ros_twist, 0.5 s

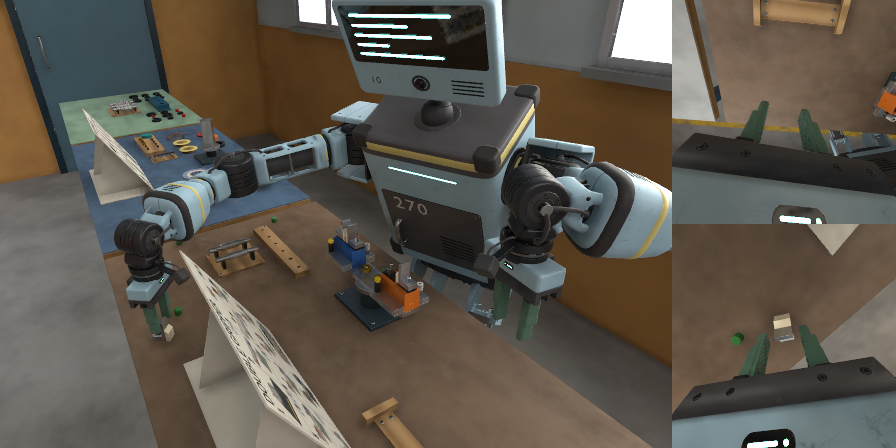R 656 -349 49, 1 0 -100, 85 53 0, 43. L 433 319 229, 1 1 -100, -47 -88 -1, 43. Base. Camera 1026 478 701, -68 -57 -47, -63 77 -3

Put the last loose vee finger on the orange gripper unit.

right_twist: {linear: {x: 0.000, y: 0.000, z: -0.049}, angular: {x: 0.00, y: 0.00, z: 0.00}}
right_gripper: {position: 0.043}
left_twist: {linear: {x: 0.000, y: 0.000, z: 0.000}, angular: {x: 0.00, y: 0.00, z: 0.00}}
left_gripper: {position: 0.043}
cmd_vel: {linear: {x: 0.000, y: 0.000}, angular: {z: 0.000}}
